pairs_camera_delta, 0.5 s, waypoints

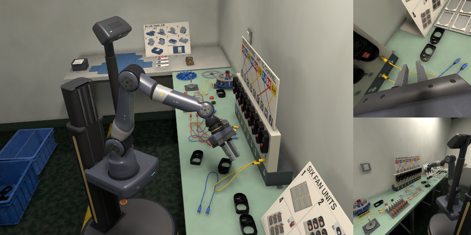R 236 158 1299, 52 85 -3, -69 40 -60, 23. Base. Camera 956, -6 -87 -49

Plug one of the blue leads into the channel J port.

position x=-64 y=+40 z=-57 rotation rx=+1.6 ry=+29.8 rz=+17.1 | base forward=+0 left=+0 turn_left=+0.0
